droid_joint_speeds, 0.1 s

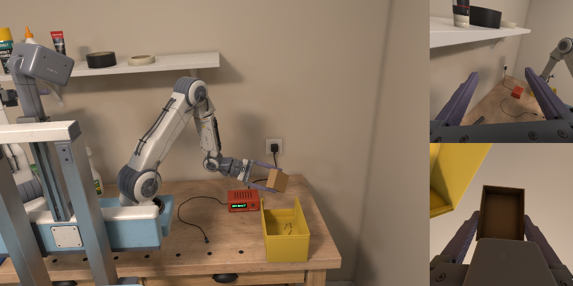R joints 44 41 131 59 -68 -132, 467 -633 256, -17 -94 -30, 52 -35 78, 70. L joints 46 5 110 77 107 77, 622 213 604, 43 -90 -7, -87 -43 25, 80. Torso joints 868. Camera -597 -457 894, 91 3 -41, 1 -100 -7

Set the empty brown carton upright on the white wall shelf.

[0.21, -0.89, 0.22, -0.42, 1.19, 0.23, 0.15, 0.00, 0.00, 0.00, 0.00, 0.00, 0.00, 0.00, 0.000]
